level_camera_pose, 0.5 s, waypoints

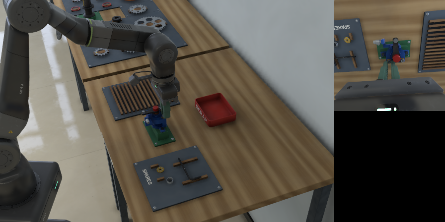R -43 859 1041, 1 100 0, -35 1 94, 9. Base. Camera 941, -3 63 77, 100 5 0
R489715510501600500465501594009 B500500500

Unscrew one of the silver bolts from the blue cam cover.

R489715510500600499496501600024
